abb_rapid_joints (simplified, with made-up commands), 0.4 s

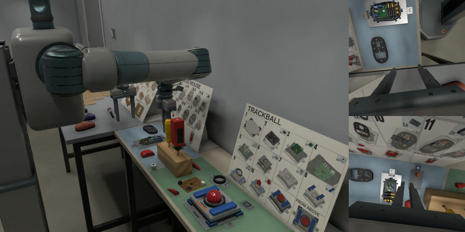R joints 87 -5 -110 86 88 -70 91, 524 144 76, 0 0 -100, 0 -100 0, 17. L joints 71 78 -97 126 -109 72 -36, 411 427 73, 0 0 -100, -100 -4 0, 76. Torso joints 775. Base. Camera -13 -1050 656, 41 84 -36, 89 -45 -3
T_ROB_R: MoveAbsJ [86.8,-4.6,-110.4,85.6,87.9,-69.6,91.3], v10, fine, tool0;
T_ROB_R: g_MoveTo 16.6;
T_ROB_L: MoveAbsJ [70.9,78.0,-96.7,125.9,-109.1,72.0,-36.2], v10, fine, tool0;
T_ROB_L: g_MoveTo 75.5;
Set_torso [775.0];
Set_base [0.0,0.0,0.0];

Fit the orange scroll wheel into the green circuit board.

T_ROB_R: MoveAbsJ [85.4,-0.7,-111.7,83.0,87.6,-68.0,85.2], v150, fine, tool0;
T_ROB_L: MoveAbsJ [70.8,78.1,-96.7,125.9,-109.2,71.9,-36.3], v10, fine, tool0;
Set_base [0.0,-0.1,0.0];
